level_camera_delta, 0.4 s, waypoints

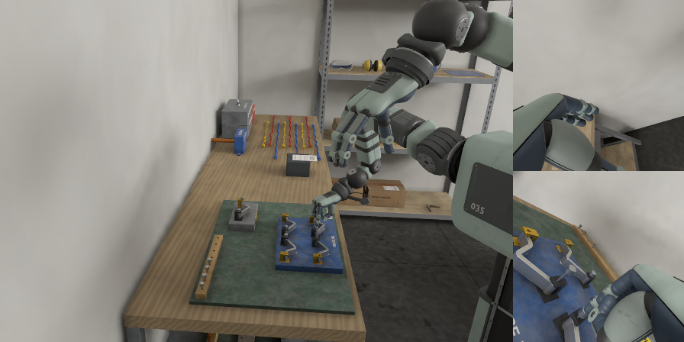R 213 673 1206, -29 94 -21, -89 -34 -31, 0, tips 18 37 67, 14 41 105, 5 37 63, -8 34 56. L 158 198 569, 0 100 0, 90 0 43, 81, tips 13 10 103, 18 -89 104, 3 -89 105, -11 -90 102. Base. Camera 1613, 1 38 93, 100 -2 0

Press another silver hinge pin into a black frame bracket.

R502519501500500499500t500500500i500498499m500500500r500500500 L499500501500500500500 B500500500
